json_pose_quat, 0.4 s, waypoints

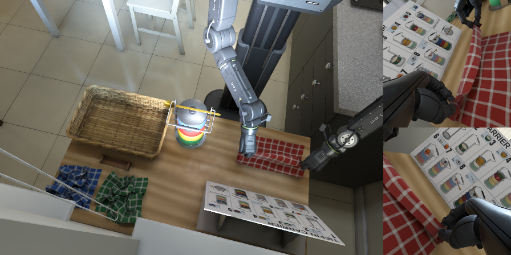R 437 15 77, 0 0 -100, 96 26 0, 0, tips 16 39 103, 20 50 106, 5 43 104, -8 36 47, -18 35 43. L 437 251 78, 1 0 -100, -77 64 -1, 0, tips 13 -36 103, 20 -47 105, 5 -45 105, -8 -36 47, -18 -35 43. Base. Camera 842 -171 1069, -42 -5 -91, -22 97 4
{"right": {"position": [0.437, 0.015, 0.077], "rotation": [0.000, 0.607, 0.795, -0.002], "gripper": 0.000, "thumb": [0.016, 0.039, 0.103], "index": [0.020, 0.050, 0.106], "middle": [0.005, 0.043, 0.104], "ring": [-0.008, 0.036, 0.047], "little": [-0.018, 0.035, 0.043]}, "left": {"position": [0.437, 0.251, 0.078], "rotation": [0.004, -0.423, 0.906, -0.002], "gripper": 0.000, "thumb": [0.013, -0.036, 0.103], "index": [0.020, -0.047, 0.105], "middle": [0.005, -0.045, 0.105], "ring": [-0.008, -0.036, 0.047], "little": [-0.018, -0.035, 0.043]}, "base": [0.000, 0.000, 0.000]}

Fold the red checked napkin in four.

{"right": {"position": [0.405, 0.015, 0.067], "rotation": [-0.040, 0.607, 0.793, -0.030], "thumb": [0.014, 0.045, 0.100], "index": [0.018, 0.041, 0.103], "middle": [0.005, 0.041, 0.103], "ring": [-0.009, 0.035, 0.047]}, "left": {"position": [0.403, 0.251, 0.068], "rotation": [-0.044, -0.423, 0.905, 0.023], "thumb": [0.014, -0.043, 0.100], "index": [0.019, -0.042, 0.103], "middle": [0.005, -0.041, 0.103], "ring": [-0.009, -0.036, 0.047]}}
